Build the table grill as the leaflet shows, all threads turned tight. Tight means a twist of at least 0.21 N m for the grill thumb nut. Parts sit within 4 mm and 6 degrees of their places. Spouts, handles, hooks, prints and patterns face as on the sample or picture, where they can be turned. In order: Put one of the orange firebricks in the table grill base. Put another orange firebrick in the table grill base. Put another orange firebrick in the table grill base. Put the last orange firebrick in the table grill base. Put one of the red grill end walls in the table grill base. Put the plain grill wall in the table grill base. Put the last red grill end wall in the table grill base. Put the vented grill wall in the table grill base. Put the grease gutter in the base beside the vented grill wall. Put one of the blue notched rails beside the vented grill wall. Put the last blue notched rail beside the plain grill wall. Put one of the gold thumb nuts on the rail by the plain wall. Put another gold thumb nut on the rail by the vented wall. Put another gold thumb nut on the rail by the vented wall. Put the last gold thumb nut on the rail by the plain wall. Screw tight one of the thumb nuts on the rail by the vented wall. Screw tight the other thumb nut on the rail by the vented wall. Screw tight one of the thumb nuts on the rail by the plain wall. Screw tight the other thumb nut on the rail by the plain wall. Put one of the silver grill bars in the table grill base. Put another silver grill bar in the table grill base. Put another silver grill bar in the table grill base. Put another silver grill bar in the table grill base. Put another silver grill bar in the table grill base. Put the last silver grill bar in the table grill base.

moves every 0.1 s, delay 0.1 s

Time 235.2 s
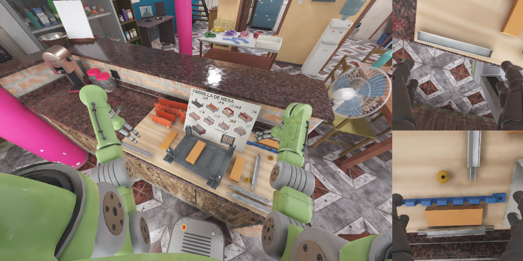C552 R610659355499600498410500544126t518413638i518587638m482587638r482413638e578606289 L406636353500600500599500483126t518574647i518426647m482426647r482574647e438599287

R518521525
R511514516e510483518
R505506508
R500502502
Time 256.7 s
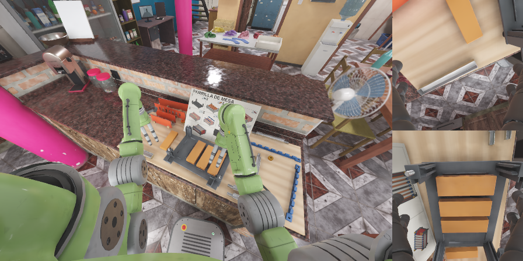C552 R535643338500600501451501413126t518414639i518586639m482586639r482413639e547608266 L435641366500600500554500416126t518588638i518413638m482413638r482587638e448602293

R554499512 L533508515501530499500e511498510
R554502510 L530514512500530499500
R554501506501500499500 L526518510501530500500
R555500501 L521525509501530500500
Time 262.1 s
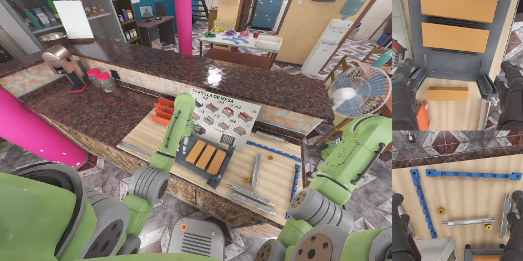C552 R632636314500600500451500413126t518414639i518586639m482586639r482413639e579599263 L489644353500600500458500409126t518574647i518426647m482426647r482574646e465604283

B492518476
B490524468
B488530461
B487535454
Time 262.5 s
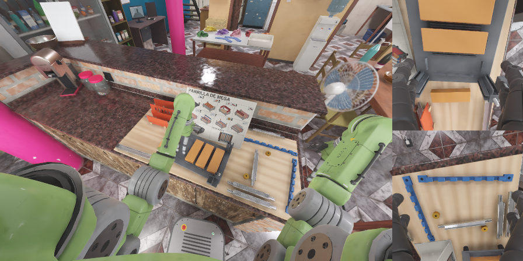C552 R631637314500600500451500413126t518414639i518586639m482586639r482413639e577599262 L488644353500600500458500409126t518574647i518426647m482426647r482574646e463604282

B485541446
B483546439
B482550434
B481553430
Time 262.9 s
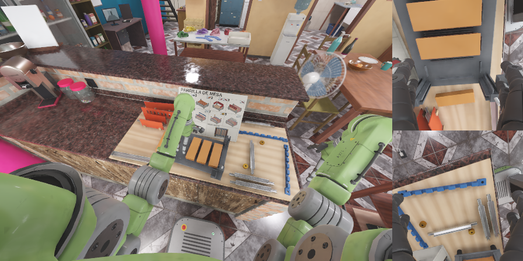C552 R631636314500600500451500413126t518414639i518586639m482586639r482413639e576599261 L489644353500600500458500409126t518574647i518426647m482426647r482574646e463604284

B480557425
B479560421
B479562418
B478564416
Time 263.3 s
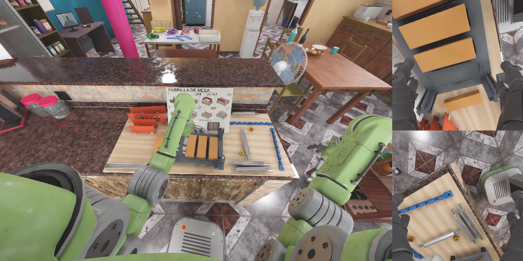C551 R631636314500600500451500413126t518414639i518586639m482586639r482413639e578599263 L489644353500600500458500409126t518574647i518426647m482426647r482574646e464604284

B477565414
B477566413
B478566413
B478565414
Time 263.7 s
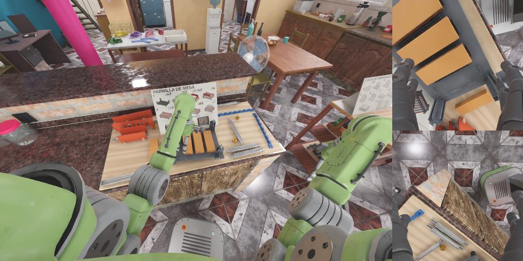C551 R631636314500600500451500413126t518414639i518586639m482586639r482413639e579599263 L489644353500600500458500409126t518574647i518426647m482426647r482574646e465604284

B478563417
B479561420
B480559423
B480555427
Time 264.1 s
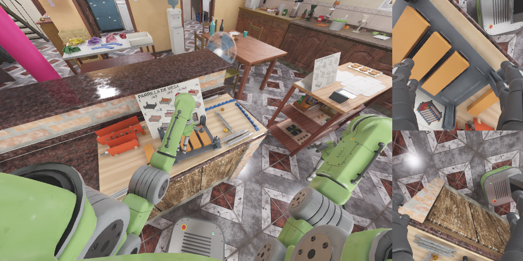C551 R632636314500600501451500413126t518414639i518586639m482586639r482413639e579599264 L489644353500600500458500409126t518574647i518426647m482426647r482574646e465604284

B481551432
B483548437
B484543443
B486538450
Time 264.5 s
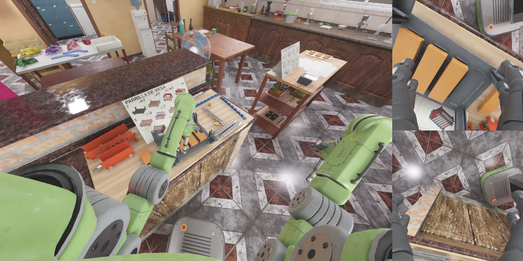C551 R632636314500600500451500413126t518414639i518586639m482586639r482413639e578599261 L490644353500600500458500409126t518574647i518426647m482426647r482574646e464604284

B487532457
B490527464
B492520472
B494514481
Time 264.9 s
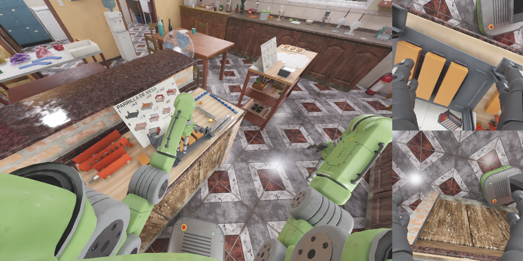C551 R632636314500600500451500413126t518414639i518586639m482586639r482413639e580599263 L490644353500600500458500409126t518574647i518426647m482426647r482574646e466604284

B496508489
hold
hold
hold
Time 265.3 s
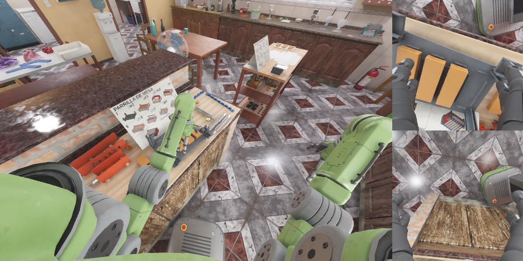C551 R632636314500600500451500413126t518414639i518586639m482586639r482413639e580599263 L490644353500600500458500409126t518574647i518426647m482426647r482574646e465604284

hold
hold
hold
hold
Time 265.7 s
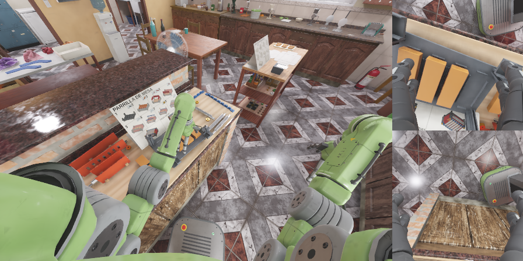C552 R631636314500600500451500413126t518414639i518586639m482586639r482413639e579599263 L489644353500600500458500409126t518574647i518426647m482426647r482574646e464604283

hold
hold
hold
hold
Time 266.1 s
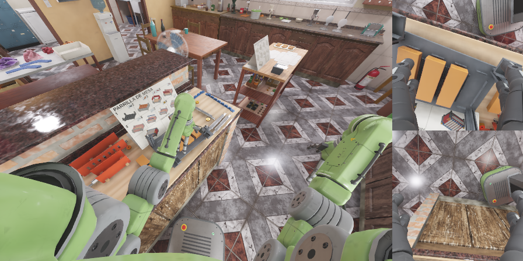C552 R632636314500600500451500413126t518414639i518586639m482586639r482413639e579599263 L489644353500600500458500409126t518574647i518426647m482426647r482574646e465604283

L497495503
L495490507
L491484511
L488482513
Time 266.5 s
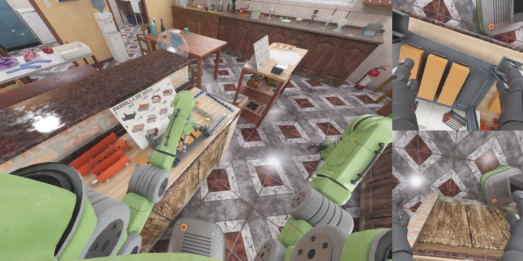C552 R632636314500600500451500413126t518414639i518586639m482586639r482413639e579599263 L489642355500600500458500409126t518574647i518426647m482426647r482574646e465603285

L488484513
L489490510
L492496506
L495500502
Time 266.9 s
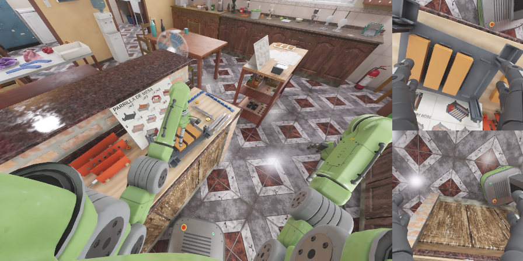C552 R632636314500600500451500413126t518414639i518586639m482586639r482413639e579599263 L484637360500600500458500409126t518574647i518426647m482426647r482574646e464598289

L498501500
hold
L499500499
hold
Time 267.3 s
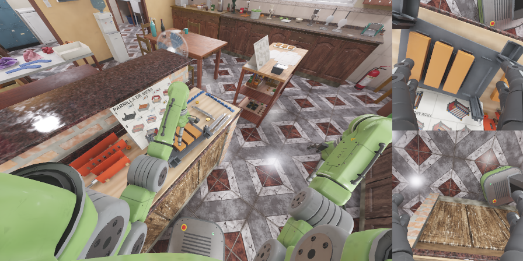C552 R632636314500600500451500413126t518414639i518586639m482586639r482413639e579599263 L484637361500600500458500409126t518574647i518426647m482426647r482574646e464598290

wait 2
B498500505
B493499518
B487498537
B481497553
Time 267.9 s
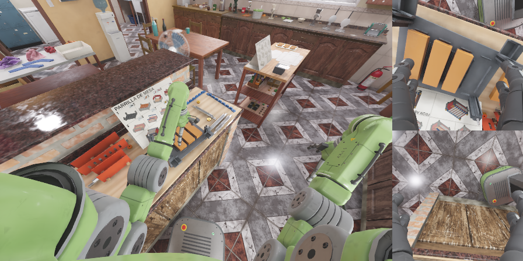C552 R631636313500600500451500413126t518414639i518586639m482586639r482413639e578599262 L483637361500600500458500409126t518574647i518426647m482426647r482574646e464598289

B478496561
B478496560
B481497552
B487498537
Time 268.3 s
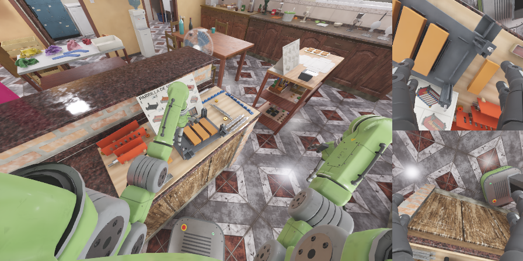C552 R632636314500600500451500413126t518414639i518586639m482586639r482413639e579599263 L484637361500600500458500409126t518574647i518426647m482426647r482574646e465598290

B494499518
hold
hold
hold
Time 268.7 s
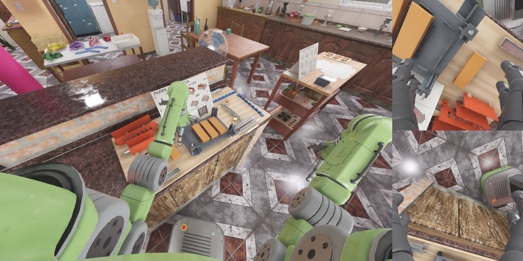C551 R632636315500600500451500413126t518414639i518586639m482586639r482413639e579599264 L484637362500600500458500409126t518574647i518426647m482426647r482574646e465599291

hold
hold
hold
hold
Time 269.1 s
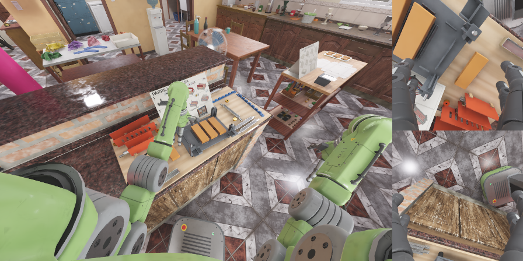C552 R631636314500600500451500413126t518414639i518586639m482586639r482413639e579599262 L483637361500600500458500409126t518574647i518426647m482426647r482574646e464598289

hold
hold
hold
hold
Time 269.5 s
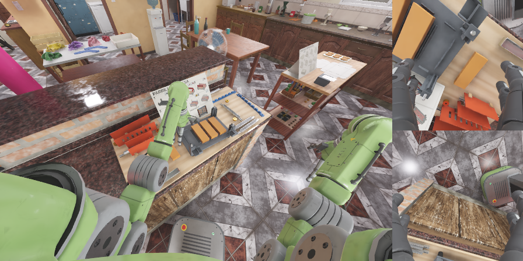C551 R632636314500600500451500413126t518414639i518586639m482586639r482413639e579599263 L484637361500600500458500409126t518574647i518426647m482426647r482574646e464599290

hold
hold
hold
L495505497500496500500t500505498i500496498m500496498r500504498
